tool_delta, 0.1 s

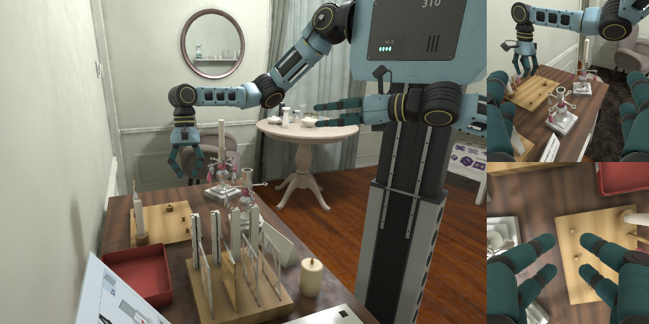R -166 311 814, 4 98 -22, -98 -1 -20, 23, tips 19 -19 131, 19 20 131, -19 20 131, -19 -20 131. L 219 118 719, -74 17 65, 66 0 75, 112, tips 19 66 131, 19 -66 131, -19 -66 131, -19 66 131. Base. Camera 1306, 0 32 95, 100 0 0

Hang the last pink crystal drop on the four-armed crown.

R503536496486501554501i500500500m500501500r500500500 L500500500t500500500i500500500m500501500r500500500
